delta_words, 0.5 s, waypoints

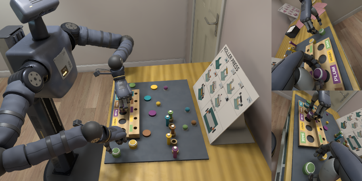R -156 784 644, 0 100 0, 55 0 83, 47, tips 15 16 124, 23 78 125, 6 78 126, -10 40 66, -22 39 60. L -135 778 884, 0 100 0, -28 0 96, 31, tips 15 -24 124, 24 -70 125, 6 -70 125, -11 -42 56, -22 -41 51. Base. Camera 848, -5 61 79, 100 9 0

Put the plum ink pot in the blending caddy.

R down 7 near 5 tipaway 0 open 1t500500500i500500500m500500500r500500500l501500500 L left 1 down 13 near 1 tipaway 0 close 15t501483496i499509498m500509497r500500500l500500500 B500500500
